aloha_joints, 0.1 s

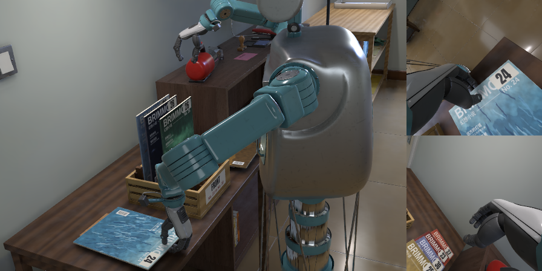R joints 79 89 -52 128 73 -71 41, 441 -378 391, 17 0 -99, 99 0 17, 30, tips 15 24 125, 21 69 126, 4 69 126. L joints 79 48 -114 108 68 -62 -133, 397 245 26, 52 -19 -83, 78 -29 55, 10, tips 15 -38 123, 21 -64 125, 4 -62 125. Torso joints 348. Base. Camera 60 1285 842, 18 -89 -41, -98 -17 -6
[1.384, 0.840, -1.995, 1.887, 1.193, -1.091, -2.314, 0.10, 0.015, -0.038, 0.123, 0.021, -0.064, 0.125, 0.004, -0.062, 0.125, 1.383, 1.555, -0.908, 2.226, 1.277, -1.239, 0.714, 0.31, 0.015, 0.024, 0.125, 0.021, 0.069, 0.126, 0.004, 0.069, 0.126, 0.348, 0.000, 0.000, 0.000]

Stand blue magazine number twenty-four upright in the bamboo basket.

[1.408, 0.860, -1.989, 1.923, 1.214, -1.123, -2.314, 0.00, 0.017, -0.050, 0.119, 0.020, -0.055, 0.122, 0.004, -0.055, 0.122, 1.383, 1.555, -0.908, 2.226, 1.277, -1.238, 0.713, 0.32, 0.015, 0.024, 0.125, 0.021, 0.069, 0.126, 0.004, 0.069, 0.126, 0.348, 0.000, 0.000, 0.000]
